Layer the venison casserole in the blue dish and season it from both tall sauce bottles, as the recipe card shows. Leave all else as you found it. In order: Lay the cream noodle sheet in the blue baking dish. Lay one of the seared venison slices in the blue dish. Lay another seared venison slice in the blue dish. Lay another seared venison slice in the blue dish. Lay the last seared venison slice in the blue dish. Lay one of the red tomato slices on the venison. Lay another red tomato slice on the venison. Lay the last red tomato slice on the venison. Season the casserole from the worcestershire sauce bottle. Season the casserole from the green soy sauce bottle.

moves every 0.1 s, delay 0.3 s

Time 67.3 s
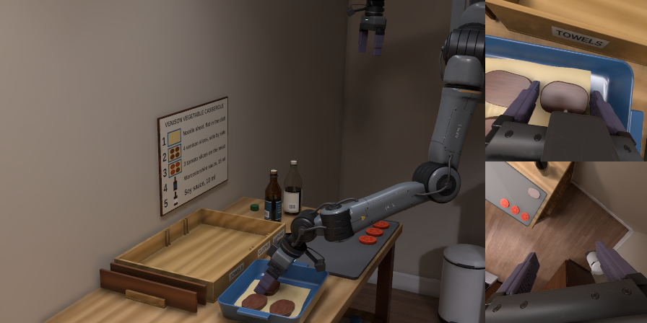C516 R612561816493600501469497595094e691486822 L513695632454586521541500591086e621622632

L507470515
L505479511e509501501
L501493504e503498488
L501498501500500500506e502497484
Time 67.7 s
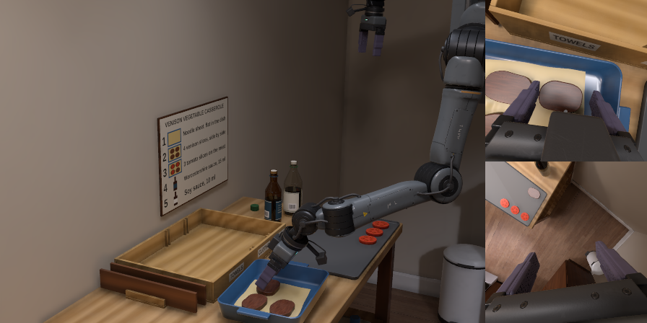C516 R611561816493600501469497595094e691486822 L514689634454586521541500591086e624623634

L508490515500499500500e511501497
L517481533
L523485544500499500500
L524494546500498500500
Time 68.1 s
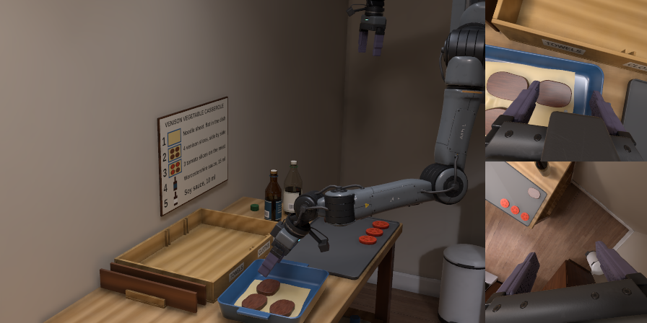C516 R611561816493600501469497595094e691486822 L516683637454586520540500592086e627623632

L524499546
L524500547500499500500
L524500547500498500500
L525501548
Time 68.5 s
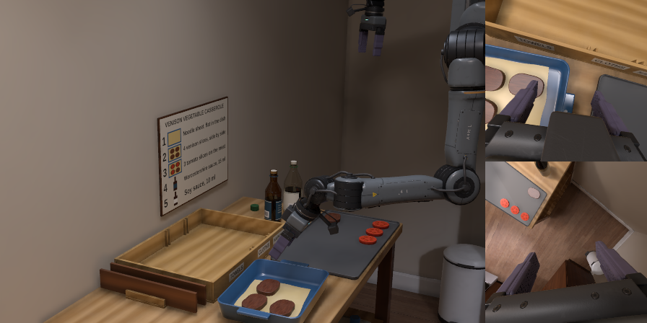C516 R612561816493600501469497595094e691486822 L525677654453586519538500592092e638625637

L524501547500499500500
L524501547500498500500
L524500547
L525500547500498500500
